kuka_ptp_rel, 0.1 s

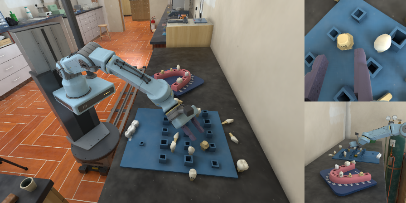R joints 8 62 21 53 -76 24 -126, 901 -19 64, 81 -13 -57, -17 -99 0, 38. Torso joints 451. Camera 1017 -368 491, -51 61 -61, 79 61 -6

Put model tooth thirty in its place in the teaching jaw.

PTP_REL {A1 -0.01, A2 1.36, A3 0.83, A4 -2.16, A5 0.68, A6 0.71, A7 -2.12}
